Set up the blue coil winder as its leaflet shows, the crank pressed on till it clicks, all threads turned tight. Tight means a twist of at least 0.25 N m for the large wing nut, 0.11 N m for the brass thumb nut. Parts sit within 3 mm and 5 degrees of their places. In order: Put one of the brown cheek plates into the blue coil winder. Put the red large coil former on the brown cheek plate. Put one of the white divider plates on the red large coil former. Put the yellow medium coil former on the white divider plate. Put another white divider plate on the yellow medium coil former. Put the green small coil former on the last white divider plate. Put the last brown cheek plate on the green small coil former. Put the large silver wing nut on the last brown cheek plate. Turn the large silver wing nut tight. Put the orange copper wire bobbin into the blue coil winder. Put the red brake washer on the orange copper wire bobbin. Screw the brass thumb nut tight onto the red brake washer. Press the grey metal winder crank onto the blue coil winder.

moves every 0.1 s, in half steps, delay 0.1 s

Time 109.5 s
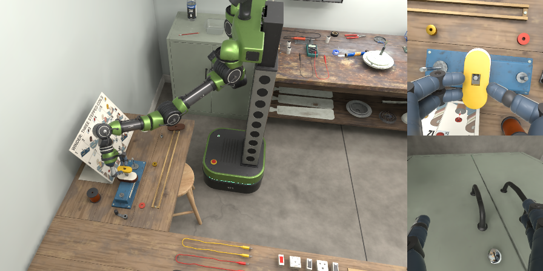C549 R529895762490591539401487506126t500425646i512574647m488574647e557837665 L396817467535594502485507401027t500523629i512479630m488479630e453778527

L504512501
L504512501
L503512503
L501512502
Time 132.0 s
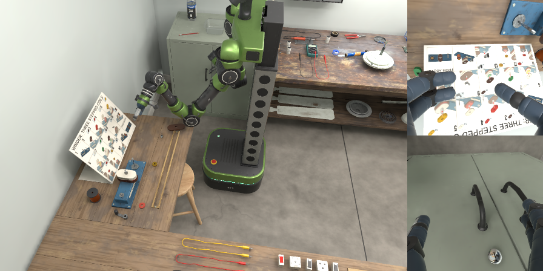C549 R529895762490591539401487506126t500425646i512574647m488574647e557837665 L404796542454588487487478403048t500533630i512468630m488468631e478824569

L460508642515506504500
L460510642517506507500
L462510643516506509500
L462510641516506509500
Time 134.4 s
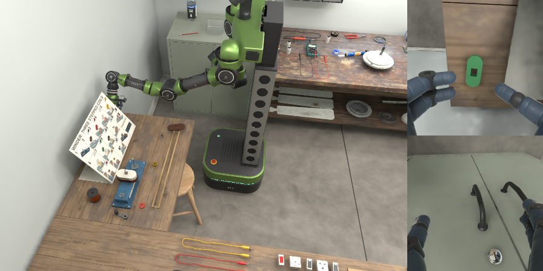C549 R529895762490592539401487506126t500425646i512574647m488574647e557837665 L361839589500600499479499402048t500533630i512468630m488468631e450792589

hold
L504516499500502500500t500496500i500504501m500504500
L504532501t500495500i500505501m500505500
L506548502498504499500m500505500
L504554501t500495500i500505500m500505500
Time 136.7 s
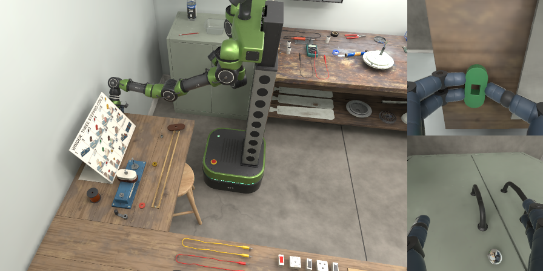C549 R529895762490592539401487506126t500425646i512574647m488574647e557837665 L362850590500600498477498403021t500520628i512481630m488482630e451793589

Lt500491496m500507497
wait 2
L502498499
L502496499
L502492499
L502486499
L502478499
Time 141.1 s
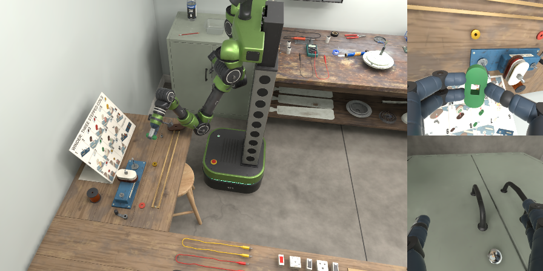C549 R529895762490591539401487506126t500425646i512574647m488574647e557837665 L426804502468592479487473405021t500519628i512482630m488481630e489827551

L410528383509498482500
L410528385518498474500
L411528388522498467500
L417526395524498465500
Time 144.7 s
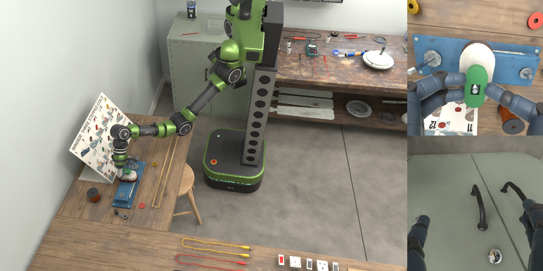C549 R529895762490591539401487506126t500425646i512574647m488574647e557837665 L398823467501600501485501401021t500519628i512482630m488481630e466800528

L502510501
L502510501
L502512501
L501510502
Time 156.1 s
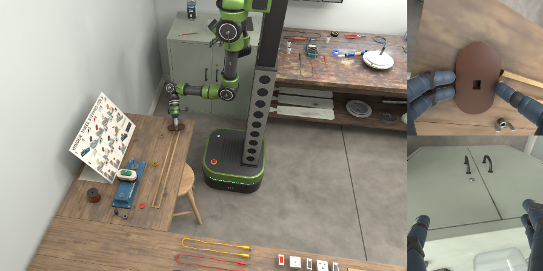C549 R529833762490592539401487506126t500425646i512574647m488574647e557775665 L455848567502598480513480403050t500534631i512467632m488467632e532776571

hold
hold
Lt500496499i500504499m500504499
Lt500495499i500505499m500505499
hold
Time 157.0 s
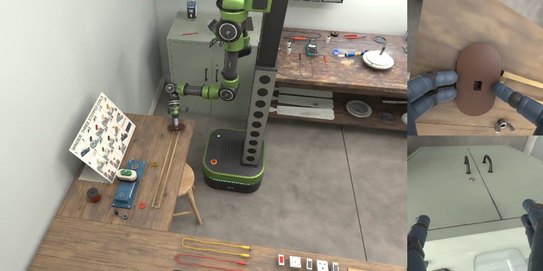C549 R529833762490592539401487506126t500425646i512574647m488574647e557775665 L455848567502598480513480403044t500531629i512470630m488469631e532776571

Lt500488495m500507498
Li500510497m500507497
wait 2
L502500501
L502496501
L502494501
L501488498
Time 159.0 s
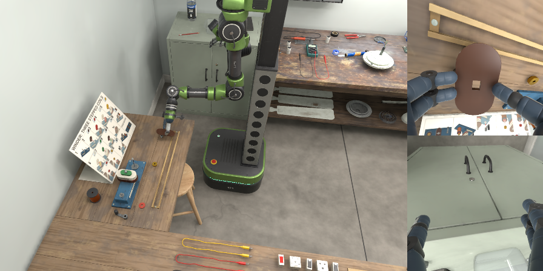C549 R529833762490592539401487506126t500425646i512574647m488574647e557775665 L439832539472592474509476403043t500530629i512470631m488470630e538776572

L432462375494510500500
L432462375494510498500
L432462373495510496500
L434462373495508496500
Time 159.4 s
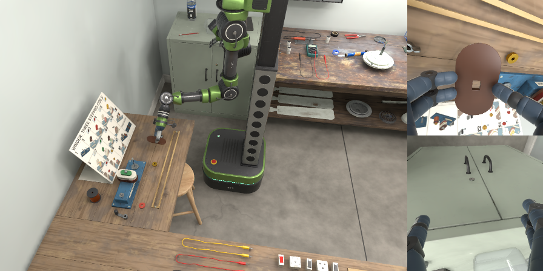C549 R529833762490592539401487506126t500425646i512574647m488574647e557775665 L427826517471592473503473404043t500530629i512470631m488470630e526776571

L434462373495508496500
L432462375497508495500
L432462375500510492500
L432460375506510487500
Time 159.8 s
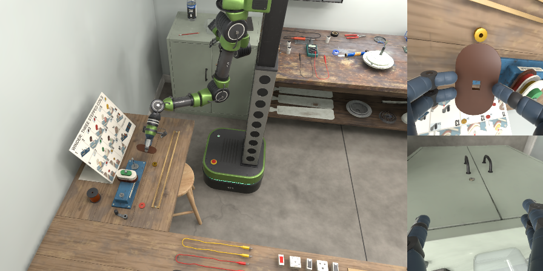C549 R529833762490592539401487506126t500425646i512574647m488574647e557775665 L417822500472592473499472404043t500530629i512470631m488470630e511774563

L435462378513510477500
L436462382521508471500
L440466389524508467500
L445470399526506468500
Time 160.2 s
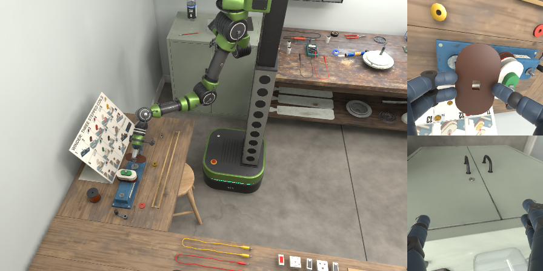C549 R529833762490591539401487506126t500425646i512574647m488574647e557775665 L405816479485597483490481402043t500530629i512470631m488470630e491765549

L457482417522506473500
L468494437519504478500
L482500462
hold
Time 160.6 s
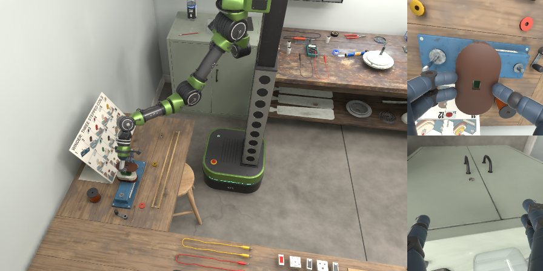C549 R529833762490591539401487506126t500425646i512574647m488574647e557775665 L400815468497600494486493401043t500530629i512470631m488470630e475751536

L499496496502500499500
hold
hold
hold
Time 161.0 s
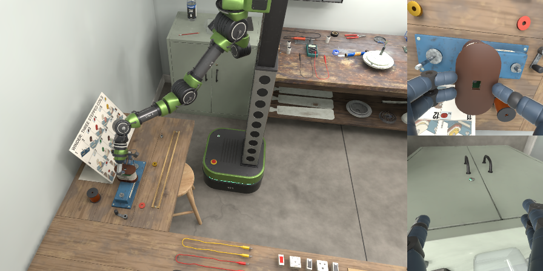C549 R529833762490591539401487506126t500425646i512574647m488574647e557775665 L399815467499600496485495401043t500530629i512470631m488470630e474749534

hold
hold
hold
L503496503
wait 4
L501500502502500499500
L499504504504502499500
L499508502504502499500
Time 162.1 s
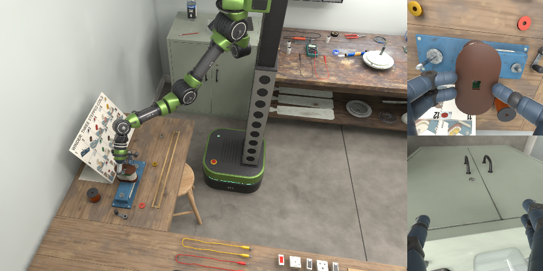C549 R529833762490591539401487506126t500425646i512574647m488574647e557775665 L399815467499600496485496401043t500530629i512470631m488470630e473748534

L499512502
L502512501
L502512501
L502510501
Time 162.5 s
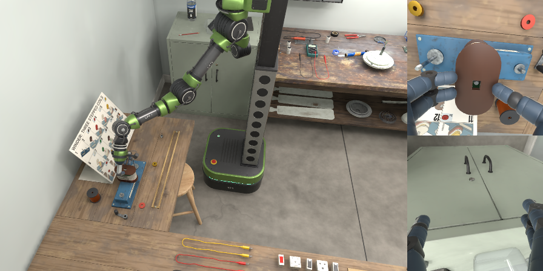C549 R529833762490591539401487506126t500425646i512574647m488574647e557775665 L399817467499600498484498401043t500530629i512470631m488470630e473747533

L503512503
L501510502
L501512502
L501512502
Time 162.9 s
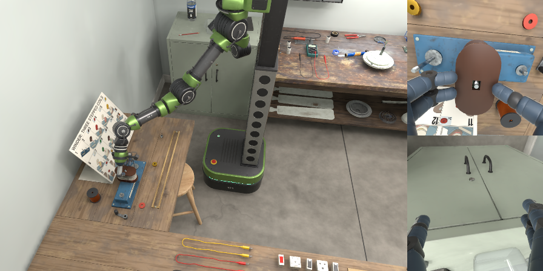C549 R529833762490591539401487506126t500425646i512574647m488574647e557775665 L399820467499600498484498401043t500530629i512470631m488470630e472747533

L502512501
hold
L504502501
hold
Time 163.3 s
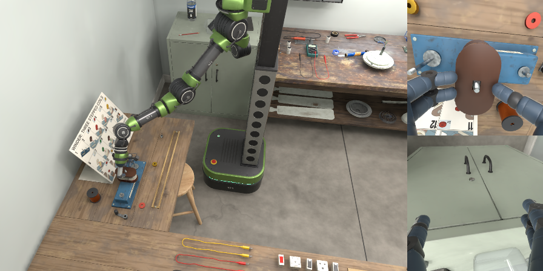C549 R529833762490591539401487506126t500425646i512574647m488574647e557775665 L398822467499600498484498401043t500530629i512470631m488470630e472746533

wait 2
Lt500491497i500508498m500506498
L501496502t500497499i500503499m500502499
L501494502t500501500i500499500m500499500
L501492502t500502500i500498501m500498502
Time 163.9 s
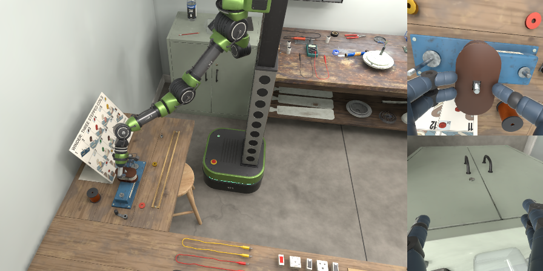C549 R529833762490591539401487506126t500425646i512574647m488574647e557775665 L399822467499600498484498401043t500530629i512470631m488470630e472746533

L501486502t500504502i500496503m500496504
L503480503t500505504i500495504m500496504
L503470503i500497503
L503464505499502502500
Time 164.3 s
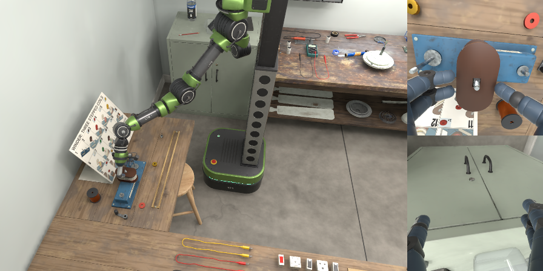C549 R529833762490591539401487506126t500425646i512574647m488574647e557775665 L399819467499600498484498401053t500535632i512465634m488465634e473747533

L504464528495506511500t500501501
L506472558488510521500
L510484588482516532500
L513490610480520540500
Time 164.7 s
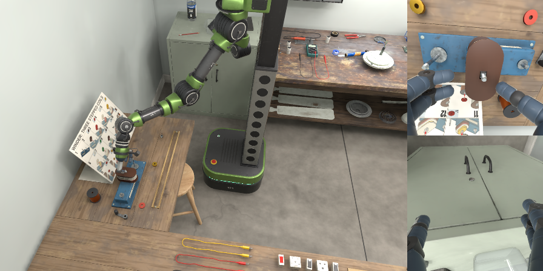C549 R529833762490591539401487506126t500425646i512574647m488574647e557775665 L399815474490599493480491402054t500536633i512465635m488465634e481757541

L514496627482524541500
L514498641485526539500
L514500649491530533500
L513502653497530526500
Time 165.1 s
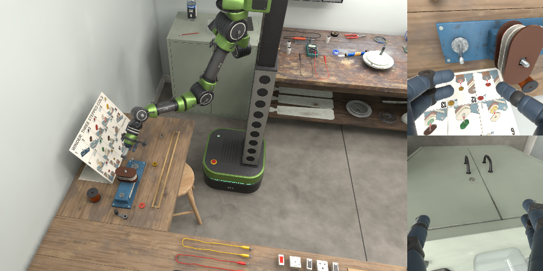C549 R529833762490591539401487506126t500425646i512574647m488574647e557775665 L400814494469594487471478407054t500536633i512465635m488465634e500770556

L510502655498532520500
L510502655501532517500
L510502655501532517500
L510502655501532517500
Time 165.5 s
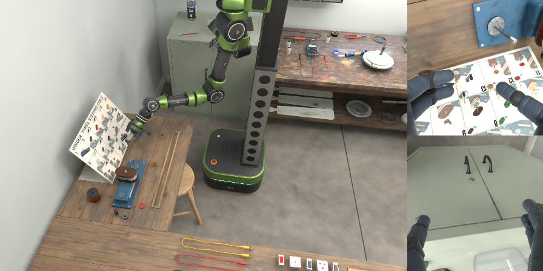C549 R529833762490591539401487506126t500425646i512574647m488574647e557775665 L401815518458590493458473413054t500536633i512465635m488465634e514775566

L512504655499532516500
L511504653500532515500
L511502653501530511500
L509502652503530505500
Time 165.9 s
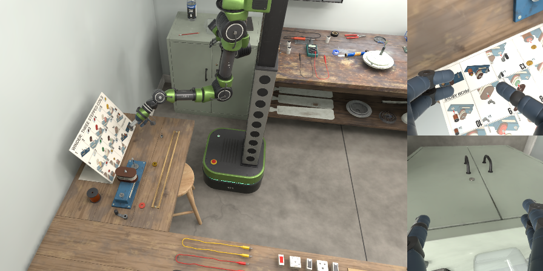C549 R529833762490591539401487506126t500425646i512574647m488574647e557775665 L402815543450587500446469421054t500536633i512465635m488465634e525776571

L508502654502530501500
L509502652501532498500
L508502654499532498500
L509502652496530499500
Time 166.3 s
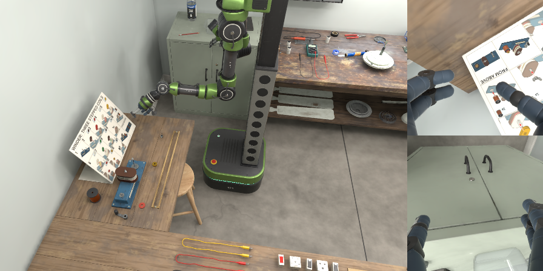C549 R529833762490591539401487506126t500425646i512574647m488574647e557775665 L403816567451587508434469431054t500536633i512465635m488465634e529777571

L509502652494530500500
L509502650494528500500
L510502642493526502500
L507502629493524502500
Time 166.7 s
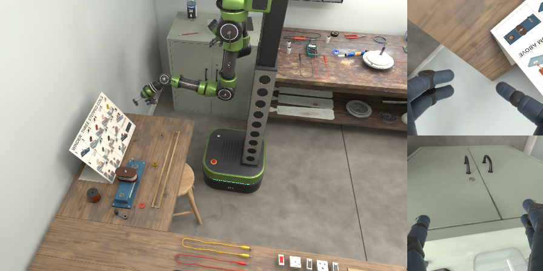C549 R529833762490592539401487506126t500425646i512574647m488574647e557775665 L404816591452587512425467443054t500536633i512465635m488465634e528777572

L507500608493520502500
L505500585495516503500
L506500554
L504500528
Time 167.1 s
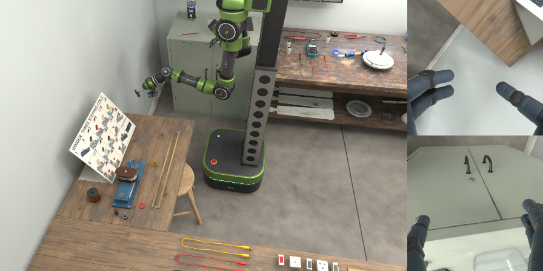C549 R529833762490592539401487506126t500425646i512574647m488574647e557775665 L405817606452587513420464452054t500536633i512465635m488465634e525776573

L503498511500504500500
L501498502
hold
hold
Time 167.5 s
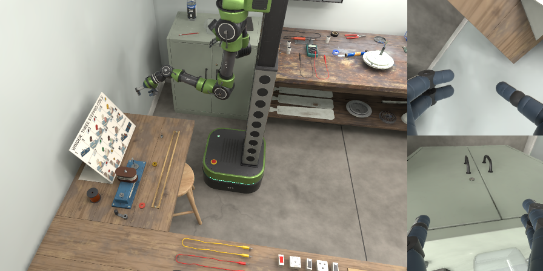C549 R529833762490592539401487506126t500425646i512574647m488574647e557775665 L405817608453587514419464453054t500536633i512465635m488465634e525776573

hold
B497504498
B492512495
B485521491
B480529487
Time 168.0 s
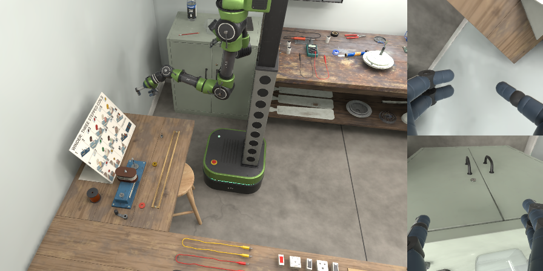C549 R532834760491592539401487507126t500425646i512574647m488574647e560775660 L406817607453587514419463454054t500536633i512465635m488465634e527776569

B475537484
B470544481
B466549478
B464553476
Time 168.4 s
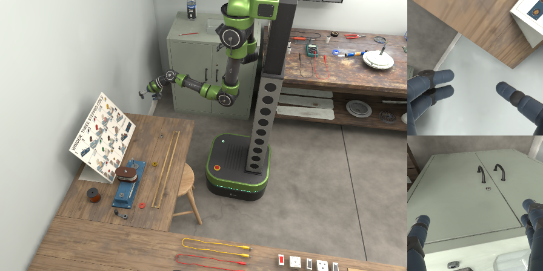C549 R547833742493592540402487512126t500425646i512574647m488574647e571775640 L414817595454587517417464458054t500536633i512465635m488465634e533776551

B463555475
B462557475
B462557475
B463555476
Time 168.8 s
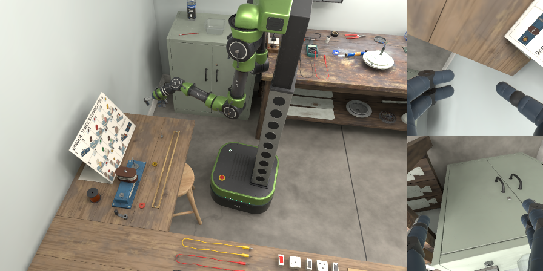C549 R570833713496592540403487520126t500425646i512574647m488574647e583775612 L425817577455587520414464465054t500536633i512465635m488465634e538776526

B464552477
B467548479
B471543481
B475536484
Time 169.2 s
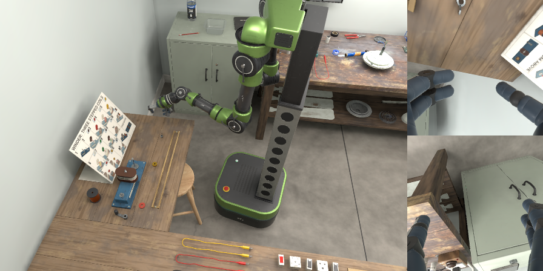C549 R584833691498591541404487525126t500425646i512574647m488574647e592775588 L432816564456587523412464470054t500536633i512465635m488465634e542776505

B480529487
B486521490
B492512494
B497506498
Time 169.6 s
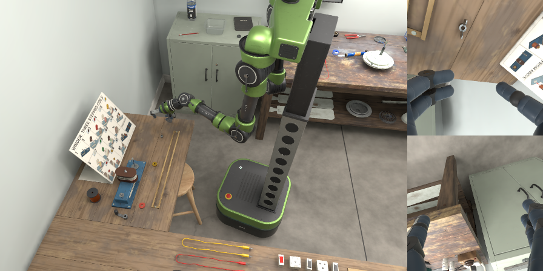C549 R592832677500591541405487529126t500425646i512574647m488574647e596775576 L435816556457587525411464473054t500536633i512465635m488465634e544776495

B498510498
B497522494
B495536490
B493548488
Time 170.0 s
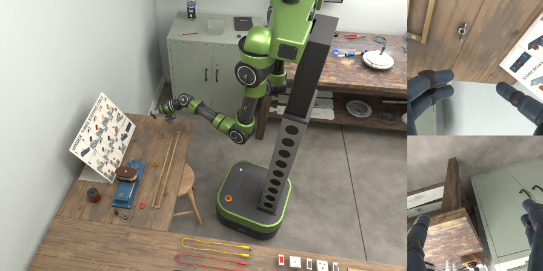C549 R593834671500592540406487531126t500425646i512574647m488574647e594775568 L434817552457587525410463475054t500536633i512465635m488465634e541776487

B492556486
B491561485
B491563484
B492561484
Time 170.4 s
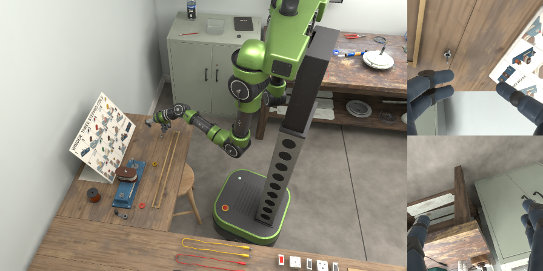C549 R591833647502591540407487534126t500425646i512574647m488574647e589775543 L428817534459587527409464478054t500536633i512465635m488465634e532776464

B493555485
B494547488
B495537490
B496524493
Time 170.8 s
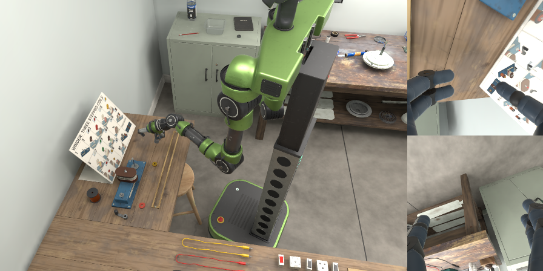C549 R589832623504591541409487538126t500425646i512574647m488574647e583775523 L421817518460587529408464482054t500536633i512465635m488465634e523776447

B498511497
hold
hold
hold
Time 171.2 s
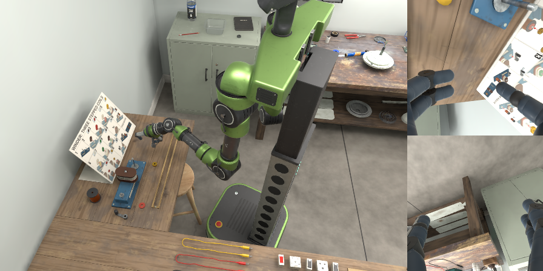C549 R589833621504591540409487539126t500425646i512574647m488574647e582775520 L420817517460587529408464483054t500536633i512465635m488465634e522776444

hold
hold
L507508514495502492500t500497496i500503496m500503496
L512520537489504483500t500488496i500512496m500512496
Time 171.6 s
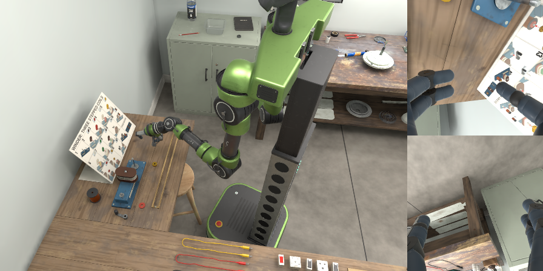C549 R589833621504591540409487539126t500425646i512574647m488574647e582775520 L421817517461587529408464483053t500535633i512466634m488466634e521776445

L520530563482506473500t500488497m500512497
L525536577480508465500t500490499i500510499m500510499
L527540582477508461500t500494500
L528544584477510459500t500498499i500502499m500501499
